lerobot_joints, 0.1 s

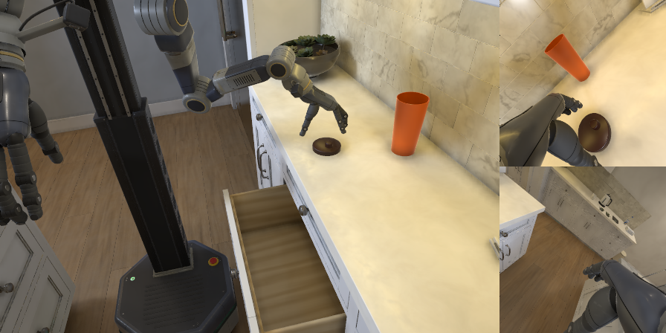R joints -3 87 -57 67 39 -99 54, 590 50 1254, 0 0 -100, 100 0 0, 96, tips 15 -12 123, 21 106 124, 4 106 125, -13 107 122, -28 104 102. L joints -31 -26 97 109 13 -76 24, 155 594 982, 0 -1 -100, -16 -99 1, 96, tips 15 12 123, 21 -106 124, 4 -106 125, -13 -107 122, -28 -104 102. Torso joints 723. Camera 983 267 1498, -81 10 -58, 19 98 -9
{"right_j1.pos": -3.0, "right_j2.pos": 86.7, "right_j3.pos": -57.4, "right_j4.pos": 67.1, "right_j5.pos": 39.2, "right_j6.pos": -98.7, "right_j7.pos": 53.7, "right_grip.pos": 100, "right_thumb_x.pos": 14.9, "right_thumb_y.pos": -12.0, "right_thumb_z.pos": 123.1, "right_index_x.pos": 21.1, "right_index_y.pos": 105.6, "right_index_z.pos": 124.2, "right_middle_x.pos": 3.9, "right_middle_y.pos": 106.3, "right_middle_z.pos": 125.3, "right_ring_x.pos": -12.6, "right_ring_y.pos": 106.7, "right_ring_z.pos": 121.6, "right_little_x.pos": -28.2, "right_little_y.pos": 104.3, "right_little_z.pos": 102.2, "left_j1.pos": -31.0, "left_j2.pos": -25.9, "left_j3.pos": 96.6, "left_j4.pos": 108.9, "left_j5.pos": 12.8, "left_j6.pos": -76.0, "left_j7.pos": 23.6, "left_grip.pos": 100, "left_thumb_x.pos": 15.0, "left_thumb_y.pos": 12.0, "left_thumb_z.pos": 123.1, "left_index_x.pos": 21.1, "left_index_y.pos": -105.7, "left_index_z.pos": 124.2, "left_middle_x.pos": 4.0, "left_middle_y.pos": -106.2, "left_middle_z.pos": 125.3, "left_ring_x.pos": -12.5, "left_ring_y.pos": -106.9, "left_ring_z.pos": 121.5, "left_little_x.pos": -28.1, "left_little_y.pos": -104.4, "left_little_z.pos": 102.2, "t1.pos": 723.2}

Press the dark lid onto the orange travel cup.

{"right_j1.pos": -2.9, "right_j2.pos": 86.7, "right_j3.pos": -57.4, "right_j4.pos": 67.1, "right_j5.pos": 39.3, "right_j6.pos": -98.7, "right_j7.pos": 53.6, "right_grip.pos": 100, "right_thumb_x.pos": 14.9, "right_thumb_y.pos": -12.0, "right_thumb_z.pos": 123.1, "right_index_x.pos": 21.1, "right_index_y.pos": 105.6, "right_index_z.pos": 124.3, "right_middle_x.pos": 3.9, "right_middle_y.pos": 106.3, "right_middle_z.pos": 125.3, "right_ring_x.pos": -12.6, "right_ring_y.pos": 106.7, "right_ring_z.pos": 121.6, "right_little_x.pos": -28.2, "right_little_y.pos": 104.3, "right_little_z.pos": 102.2, "left_j1.pos": -33.9, "left_j2.pos": -26.4, "left_j3.pos": 98.9, "left_j4.pos": 106.5, "left_j5.pos": 11.2, "left_j6.pos": -75.2, "left_j7.pos": 26.7, "left_grip.pos": 100, "left_thumb_x.pos": 15.0, "left_thumb_y.pos": 12.0, "left_thumb_z.pos": 123.1, "left_index_x.pos": 21.1, "left_index_y.pos": -105.7, "left_index_z.pos": 124.2, "left_middle_x.pos": 4.0, "left_middle_y.pos": -106.2, "left_middle_z.pos": 125.3, "left_ring_x.pos": -12.5, "left_ring_y.pos": -106.9, "left_ring_z.pos": 121.5, "left_little_x.pos": -28.1, "left_little_y.pos": -104.4, "left_little_z.pos": 102.2, "t1.pos": 723.2}
